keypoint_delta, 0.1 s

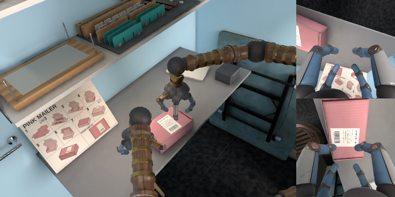R 32 895 875, -4 100 5, 14 -4 99, 85, tips 0 -53 179, 52 0 179, 0 52 179, -51 0 179. L -166 883 641, -21 95 23, 28 28 -92, 68, tips 0 43 179, 44 0 179, 0 -44 179, -44 0 179. Base. Camera 1940, -9 67 74, 99 13 0

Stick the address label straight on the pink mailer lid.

R541485512495503503496496512t500498500i503500500m500503500r497500500 L500500500501502496498499504t500500500i500500500m500500500r500500500 B500500500
